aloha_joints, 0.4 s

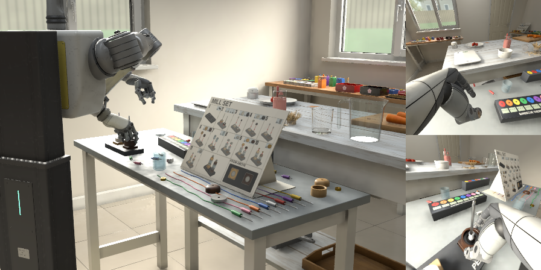R joints 99 3 -115 93 -98 91 33, 475 -2 55, 49 -2 -87, -4 -100 0, 28, tips 13 19 134, 16 79 135, 7 48 68, -11 47 60. L joints 65 46 -63 97 79 -45 43, 699 32 193, -24 -44 -86, -88 48 0, 16, tips 15 -28 134, 16 -74 136, 6 -47 80, -11 -43 71. Torso joints 723. Base. Camera -1281 -1116 529, 89 39 -22, 40 -92 0
[1.138, 0.805, -1.093, 1.697, 1.375, -0.785, 0.744, 0.15, 0.015, -0.028, 0.134, 0.016, -0.074, 0.136, 0.006, -0.047, 0.080, -0.011, -0.043, 0.071, 1.729, 0.057, -2.003, 1.620, -1.705, 1.595, 0.571, 0.27, 0.013, 0.019, 0.134, 0.016, 0.079, 0.135, 0.007, 0.048, 0.068, -0.011, 0.047, 0.060, 0.723, 0.000, 0.000, 0.000]

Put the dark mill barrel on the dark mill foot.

[1.138, 0.805, -1.092, 1.697, 1.375, -0.785, 0.744, 0.15, 0.015, -0.028, 0.134, 0.016, -0.073, 0.136, 0.006, -0.047, 0.080, -0.011, -0.043, 0.071, 1.725, 0.053, -2.005, 1.616, -1.708, 1.593, 0.572, 0.14, 0.013, 0.019, 0.133, 0.016, 0.078, 0.135, 0.007, 0.048, 0.068, -0.011, 0.046, 0.060, 0.723, 0.000, 0.000, 0.000]
